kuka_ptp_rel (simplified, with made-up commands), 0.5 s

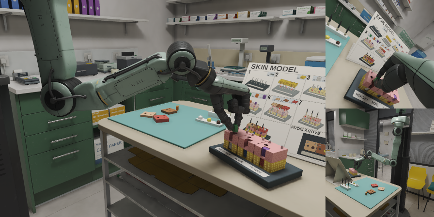R joints 56 -2 117 21 -67 -32, 435 -371 111, 18 -20 -96, 88 -41 25, 0, tips 21 44 149, 22 69 150, 8 54 76, -13 52 68. Torso joints 746. Base. Camera -218 -681 347, 71 65 -27, 67 -74 1

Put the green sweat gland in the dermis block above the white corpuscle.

PTP_REL {A1 1.64, A2 -1.01, A3 -1.27, A4 4.63, A5 2.21, A6 -2.67}
